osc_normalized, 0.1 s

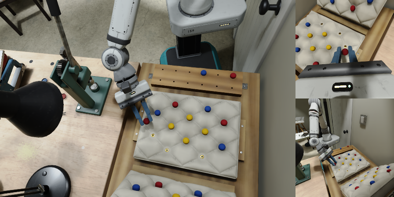R 631 -275 70, 68 23 -69, 32 -95 -1, 21. Camera 888 -179 738, -44 -11 -89, 9 98 -16

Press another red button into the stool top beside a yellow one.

[0.000, 0.000, 0.000, 0.000, 0.000, 0.000, 0.99]
